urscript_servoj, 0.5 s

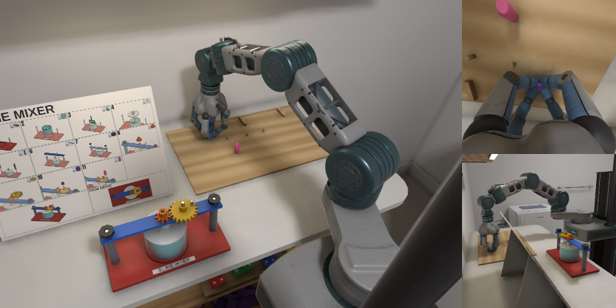R joints 22 -39 55 62 0 63 -36, 698 83 26, 0 0 -100, 60 80 0, 12, tips 0 -15 157, 16 0 156, 0 16 157, -15 0 157. Torso joints 552. Base. Camera -136 425 736, 66 -34 -66, -41 -91 6
servoj([0.3897, -0.6809, 0.9544, 1.0886, -0.0022, 1.0993, -0.6288])
rq_move(237)
set_thumb([0.000, -0.015, 0.157])
set_index([0.016, 0.000, 0.156])
set_middle([0.000, 0.016, 0.157])
set_ring([-0.015, 0.000, 0.157])
set_torso([0.552])
set_base([0.000, 0.000, 0.0000])

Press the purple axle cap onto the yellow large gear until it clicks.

servoj([0.4351, -0.8107, 0.7495, 1.2656, -0.0017, 1.1256, -0.5583])
rq_move(255)
set_thumb([0.000, -0.004, 0.151])
set_index([-0.002, 0.000, 0.146])
set_middle([0.000, -0.002, 0.146])
set_ring([0.004, 0.000, 0.146])
set_base([0.000, 0.000, 0.0001])
